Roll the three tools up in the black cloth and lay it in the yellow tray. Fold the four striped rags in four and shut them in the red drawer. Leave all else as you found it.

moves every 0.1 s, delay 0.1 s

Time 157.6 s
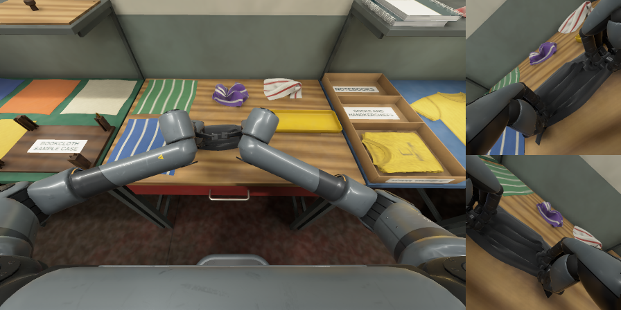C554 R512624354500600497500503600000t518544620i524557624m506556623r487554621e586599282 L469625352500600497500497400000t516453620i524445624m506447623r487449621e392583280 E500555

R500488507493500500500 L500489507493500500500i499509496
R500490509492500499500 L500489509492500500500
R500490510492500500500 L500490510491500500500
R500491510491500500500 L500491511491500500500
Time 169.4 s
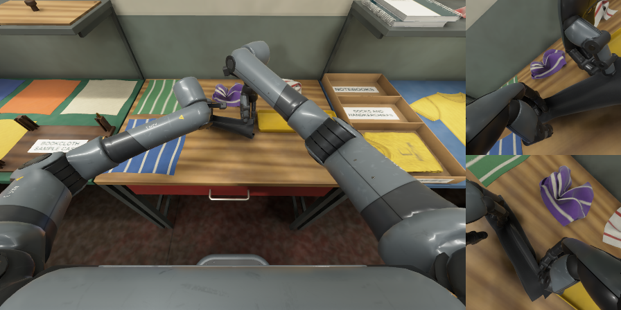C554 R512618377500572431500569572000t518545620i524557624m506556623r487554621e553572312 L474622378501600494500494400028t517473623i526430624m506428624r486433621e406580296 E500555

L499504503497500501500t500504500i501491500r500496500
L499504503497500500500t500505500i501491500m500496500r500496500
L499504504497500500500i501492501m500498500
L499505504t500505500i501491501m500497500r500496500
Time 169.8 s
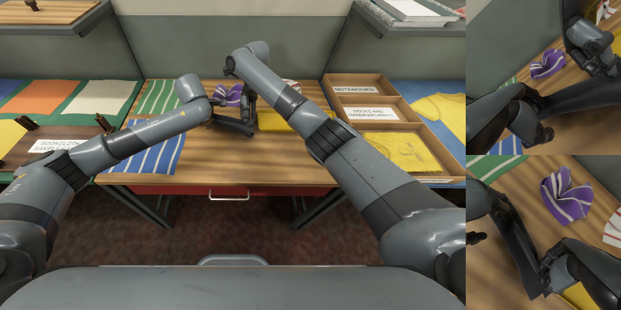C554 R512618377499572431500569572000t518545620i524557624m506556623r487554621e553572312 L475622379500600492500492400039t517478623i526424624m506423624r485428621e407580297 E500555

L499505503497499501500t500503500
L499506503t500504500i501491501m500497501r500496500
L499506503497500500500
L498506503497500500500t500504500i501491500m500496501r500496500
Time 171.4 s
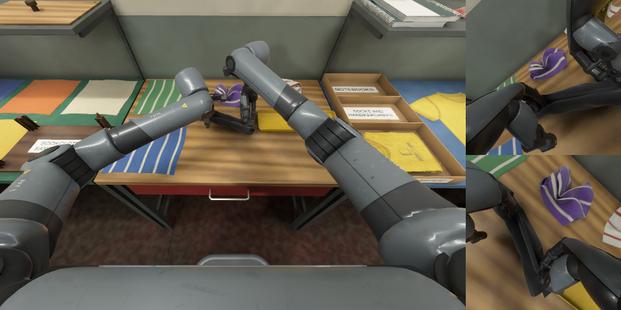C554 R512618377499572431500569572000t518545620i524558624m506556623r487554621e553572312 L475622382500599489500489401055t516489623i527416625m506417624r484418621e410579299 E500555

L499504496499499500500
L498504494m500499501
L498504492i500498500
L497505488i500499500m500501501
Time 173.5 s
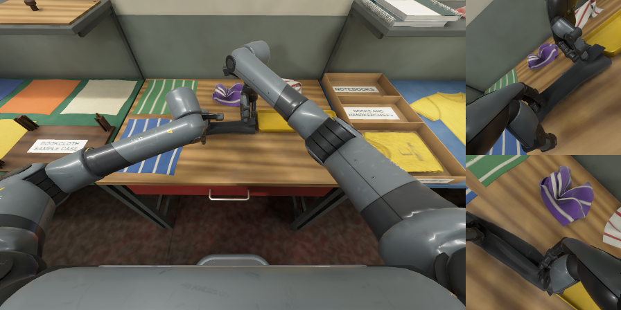C554 R512618377500572431500569572000t518545620i524557624m506556623r487554621e553572311 L473621362501599490500490401054t516489623i527418625m506418625r484418621e399581289 E500555

Li500503500m500499500
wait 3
Li500502500
hold
hold
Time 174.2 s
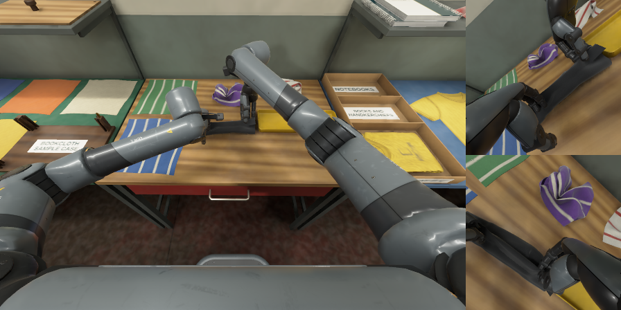C554 R512618377500572431500569572000t518545620i524557624m506556623r487554621e553572311 L473621362501599490500490401055t516489623i527418625m506417624r484418621e399581289 E500555

R500500500
R500499500t501508497i499492497
R500498500t500501501i500496499m500500501r500502500
R500498500t499491503i500502501m500504502r499506500 Li500502499
R500498500t499488503i500504500m500505501r499507500
R500498500501500500500t500485502i501507500m500507500r499508500
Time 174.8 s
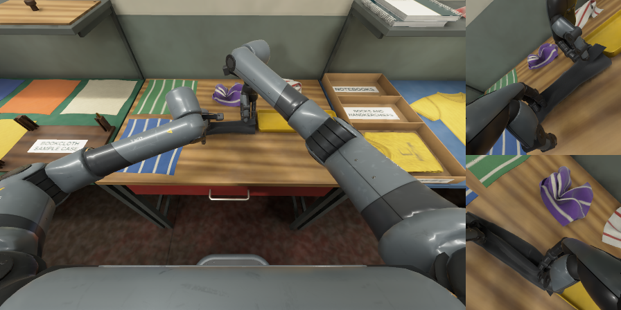C554 R512617376500572431500569572000t517542622i524558624m506557624r487557621e553572311 L473621362501599490500490401055t516489623i527418625m506417624r484418621e399581289 E500555

R500499500502500500500t500491501m500505500 Li500502500
R500500501503500500500r500504500
R499499502505500500500t500497500i500503500m500503500r500503500 Li500502501m500500501
R499499503508500500500m500503500r500503500
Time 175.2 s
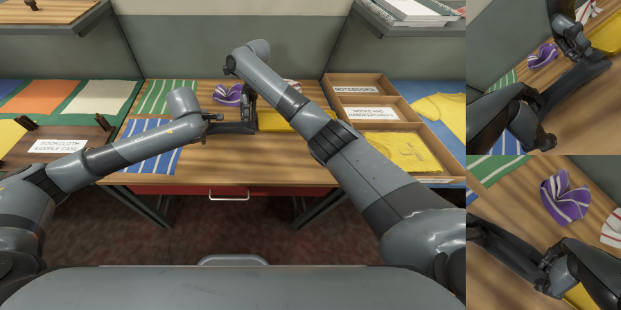C554 R512617377500574433500567574019t517529624i525564624m506564624r486565621e555573311 L473621362501599489500489401055t516489623i527418624m506417624r484418621e399581289 E500555

R499500504510500500500t500498500 Li500502501
R499501504510500500500 L500505498
R499501505510500500500
R499501505509500500500 Lm500500499
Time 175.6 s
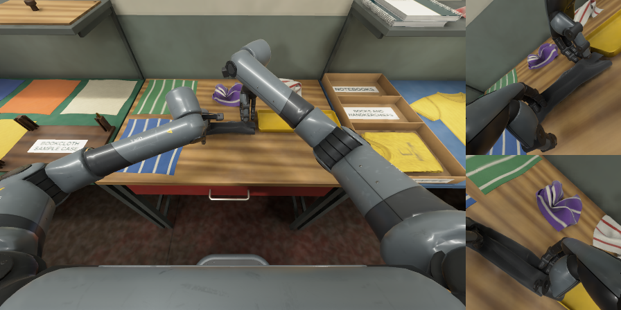C554 R512617378500583444500556583023t517527624i525566624m506567624r486567621e559577309 L473621362501599490500490401055t516489623i527418625m506417625r484418621e399581289 E500555

R499502503506500500500
R499501502504500500500
R500501501
Li500502500
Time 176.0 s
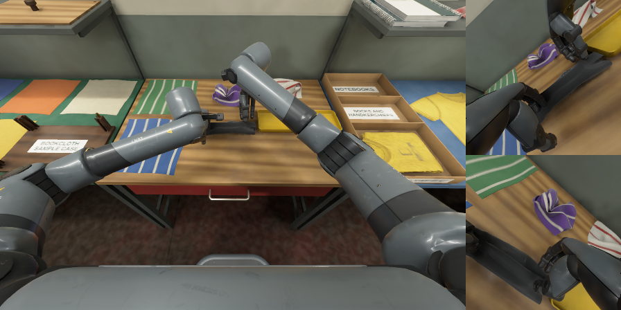C554 R511617380500588453500547588023t517527624i525566624m506567624r486567621e562580307 L473621361501599490500490401055t516489623i527417625m506417624r484418621e399581289 E500555

hold
hold
R500497500500500501500m500499500r500499500
R499494499501500501500t500503500i500499500m500498500r500497500
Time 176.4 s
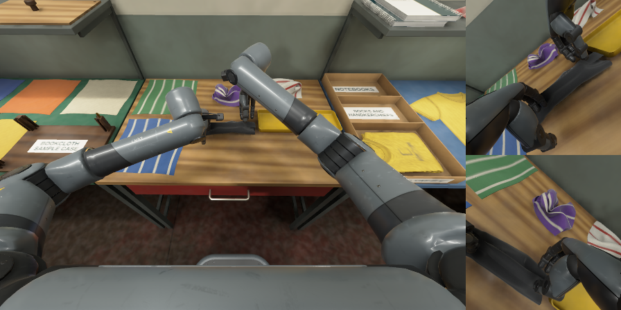C554 R511617380500588453500547588023t517527624i525566624m506567624r486567621e562580307 L473621361501599490500490401055t516489623i527418625m506417624r484418621e399581289 E500555

R498491497502501501500i500501500m500499500
R497489495502501502500t501508498i500497499m500499499r500496500
R497493492502501502500t500503500i500497500m500496500r500497500
R497498489501501502500t500503501i500495501r500495500
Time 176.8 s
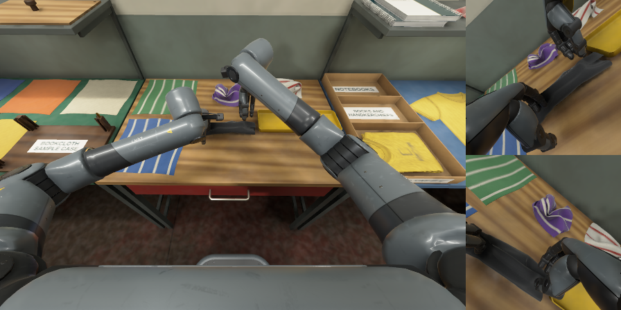C554 R510613378497590456500544590016t517532623i525565624m506565624r486563621e564581307 L473621361501599490500490401055t516489623i527418625m506417624r484418621e399581289 E500555

R496500485501501502500i500498501m500496501
R496501483501501502500t500504500i500496500m500496500r500496500
R496504484500501502500t500502499m500498500
R496507486t500507498i500496499m500499499
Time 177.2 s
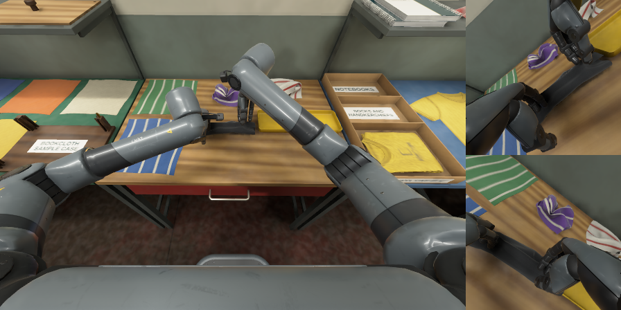C554 R508613372494591458500542591009t517535624i525561625m506560624r486559621e567585303 L473621361501599490500490401055t516489623i527418625m506417624r484418621e399581289 E500555

R497510491t500501500i500499500m500498500 Li500502499
R499512497500500500500t500502500i500499500m500499500
R499512501t501508497i500495498m500497499 Li500502500
R500510503t500499500i500499500m500499500
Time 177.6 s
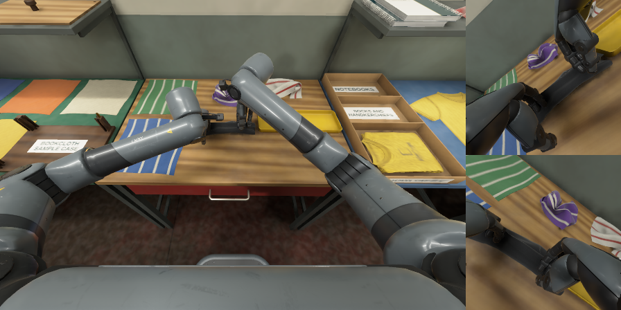C554 R507618369493590458500542591004t517538623i525558624m506558624r486558621e568589300 L473621361501599489500489401055t516489623i527418624m506418624r484418621e399581289 E500555

R500506506t500502500i500499500r500496500
R500502509t500506498i500497499m500498499
R500500510t501514495i499493498m500496499
R500500509t500495502i500502502m500500501r500503500
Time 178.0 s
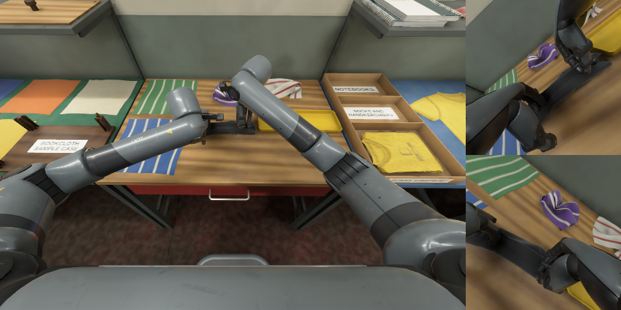C554 R507620371493590458500542591000t517543621i524555623m506556623r487554621e567589301 L473621361500599489500489401054t516489623i527418624m506418624r484418621e399581289 E500555

R500501509i500502501
R500501509t500493502i500502501m500502501 Lm500499501
R500501509i500503500
R500500508i500503501
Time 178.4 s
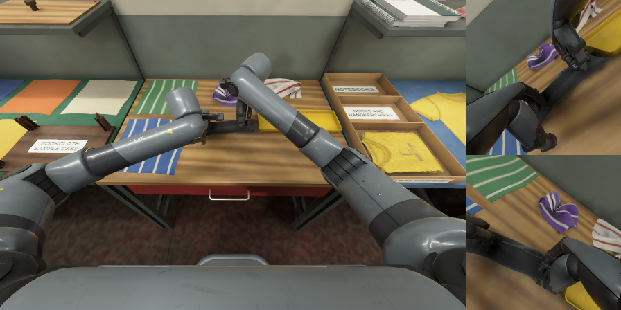C554 R507620375493590458500542591003t517537624i524556624m506557625r486558621e565587303 L473621361500599489500489401054t516489623i527418624m506418625r484418621e399581289 E500555

R500500507 Li500501501
R499500505
Ri500499500
R500501501 Lm500498500
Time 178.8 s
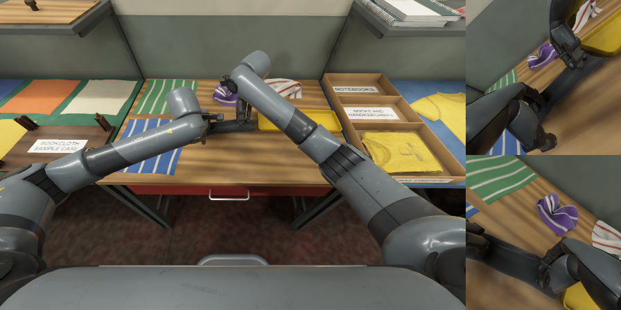C554 R507620378493590458500542591005t517537624i525559625m506557625r486558621e564585304 L473621361500599490500490401054t516489623i527418625m506418625r484418621e399581289 E500555

hold
hold
hold
hold
